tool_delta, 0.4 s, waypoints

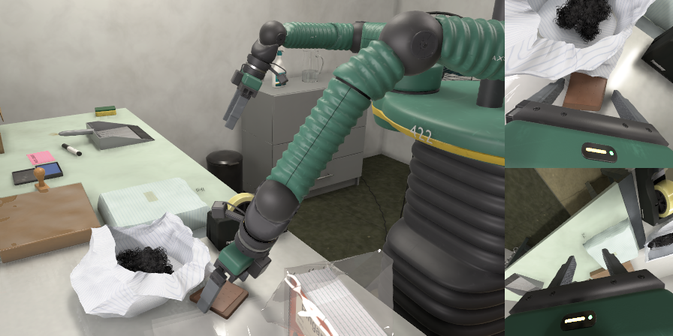R -68 349 1201, -47 88 -6, 14 0 -99, 60. L -61 550 713, -38 88 28, 59 0 81, 107. Base. Camera 572, 0 38 92, 100 1 0

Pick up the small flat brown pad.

R500500500 L499501505 B500500500
